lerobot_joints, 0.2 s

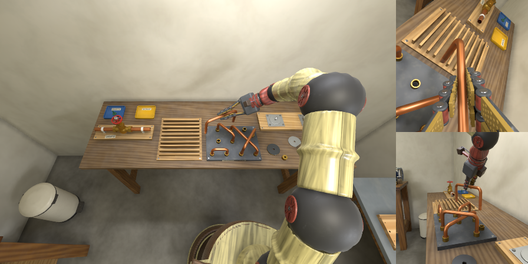R joints -3 32 25 80 55 66 5, 638 241 1044, -15 74 -65, 64 57 51, 13. Torso joints 296. Camera 49 212 1775, 52 15 -84, 27 -96 0
{"j1.pos": -3.0, "j2.pos": 32.3, "j3.pos": 24.8, "j4.pos": 79.8, "j5.pos": 55.3, "j6.pos": 66.1, "j7.pos": 5.1, "grip.pos": 10, "t1.pos": 296.3}

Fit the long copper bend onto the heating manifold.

{"j1.pos": 1.7, "j2.pos": 32.3, "j3.pos": 24.8, "j4.pos": 79.8, "j5.pos": 52.4, "j6.pos": 69.0, "j7.pos": 3.0, "grip.pos": 0, "t1.pos": 296.4}
